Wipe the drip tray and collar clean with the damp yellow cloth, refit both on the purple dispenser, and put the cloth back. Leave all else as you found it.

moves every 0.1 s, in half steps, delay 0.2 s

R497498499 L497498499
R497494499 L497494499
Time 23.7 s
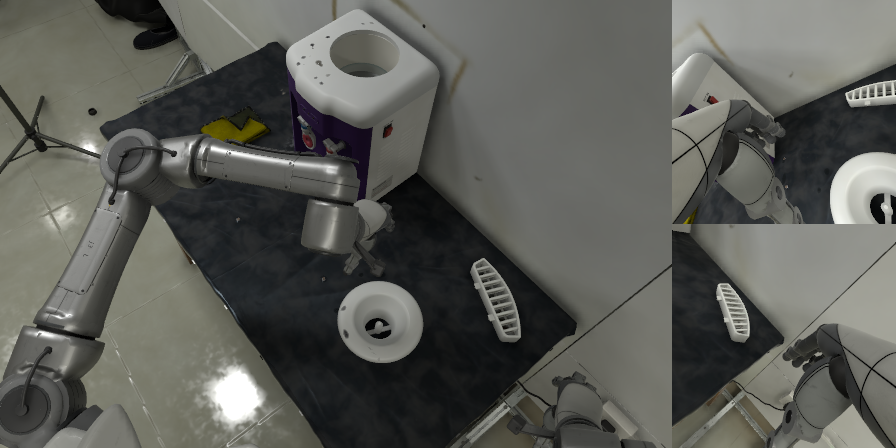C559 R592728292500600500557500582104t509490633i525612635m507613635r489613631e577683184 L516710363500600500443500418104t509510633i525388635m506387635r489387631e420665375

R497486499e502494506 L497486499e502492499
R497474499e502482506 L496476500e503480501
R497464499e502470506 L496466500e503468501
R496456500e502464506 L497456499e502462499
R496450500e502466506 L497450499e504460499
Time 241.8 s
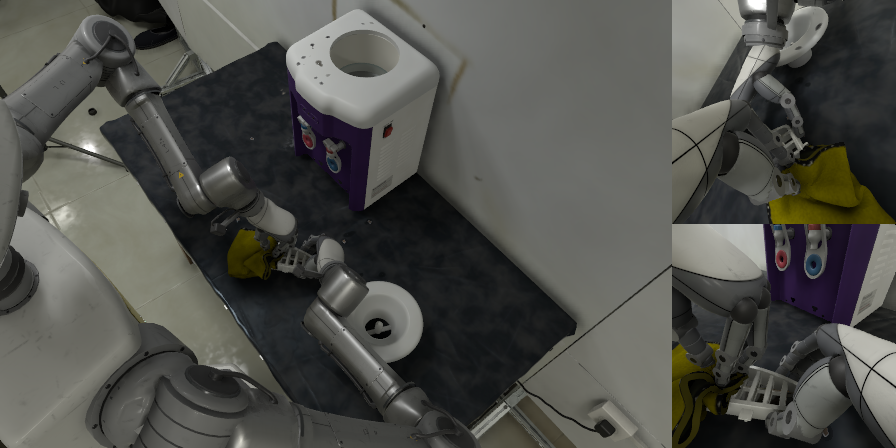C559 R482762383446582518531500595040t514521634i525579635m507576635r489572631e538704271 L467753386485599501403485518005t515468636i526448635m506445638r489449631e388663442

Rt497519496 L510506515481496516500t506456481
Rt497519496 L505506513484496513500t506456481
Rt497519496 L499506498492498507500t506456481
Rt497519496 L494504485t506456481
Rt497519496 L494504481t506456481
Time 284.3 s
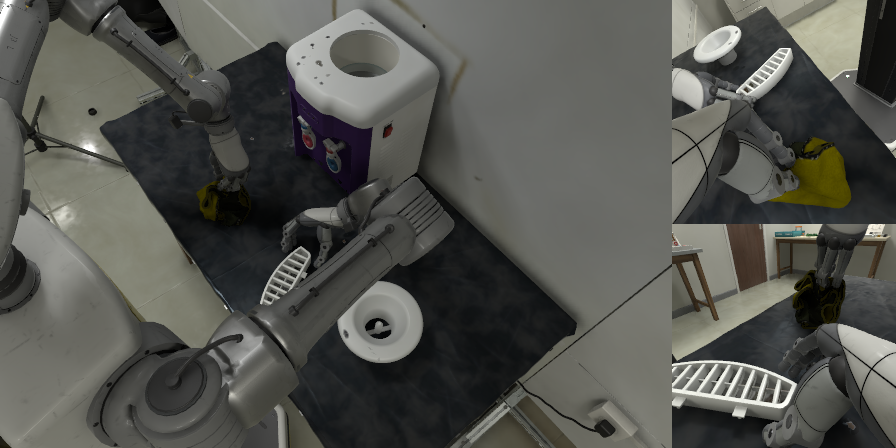C559 R482762387468582452416500555067t512509634i525592636m507592635r488592631e526657344 L434745425472596507438476575001t516463635i526447635m509446637r489449631e373629444

R503450503e517478484 Lt505461482
R501440497e520468481 Lt505461482
R498444490500504500500 Lt505461482
R499462486500520500500 Lt505461482
R497480482500534500500 Lt505461482
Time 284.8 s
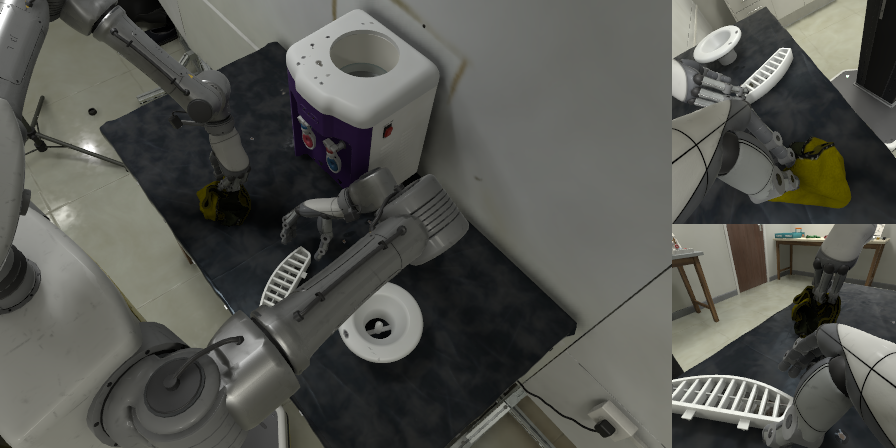C559 R482750387468582453417500556067t512509634i525592636m507592635r488592631e531648340 L434745425472596507438476575001t516463635i526447635m509446637r489449631e373629444

R496488480501546502500 Lt505461482
R495492476501554502500 Lt505461482
R495494472501558502500 Lt505461482
R493494471501558502500 Lt505461482
R490496470501558502500 Lt505461482
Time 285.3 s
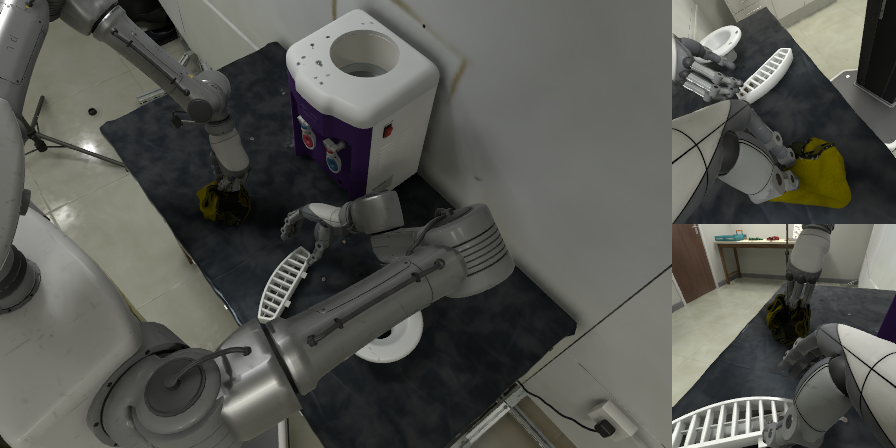C559 R480747382450582473453500588067t512509634i524592636m507592635r488593631e545647320 L434745425472596507438476575001t516463635i526447635m509446637r489449631e373629444

R487500468503558501500 Lt505461482
R488500466502556499500 Lt505461482
R488500464500556500500 Lt505461482
R486500465501558502500e485620381 Lt505461482
R484502465503558501500e470616398 L499498498501502502500t505461482
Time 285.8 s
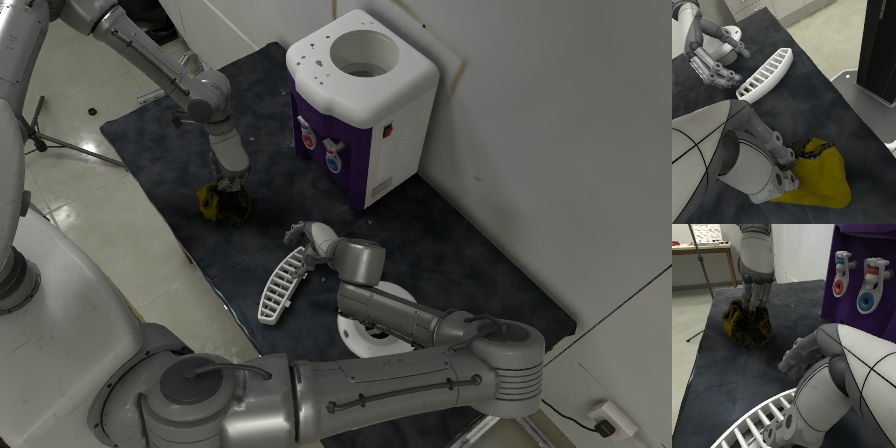C559 R477746376443582499500501600067t512509634i524592636m507592635r488593631e553669286 L434745425472596507438476575001t516463635i526447635m509446637r489449631e373629444

R483502468502558499500 Lt505461482
R483502468502558499500 Lt505461482
R481502469503558501500 Lt505461482
R478500468503558501500e440596468 Lt505461482
R478500468500558500500 Lt505461482
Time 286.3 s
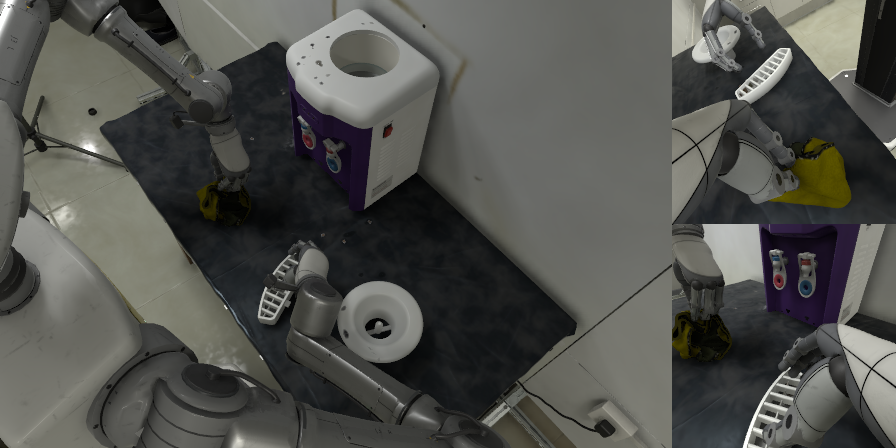C559 R474746368451582530552500585067t512509634i524592636m507592635r488593631e542698264 L434745425471595507438476575001t516463635i526447635m509446637r489449631e374629444

R479502470500558500500 Lt505461482
R477502470500556500500 Lt505461482
R477502470500556500500e403592511 Lt505461482
R477502470499558498500e396588520 Lt505461482
R476502473499558498500e367590508 Lt505461482
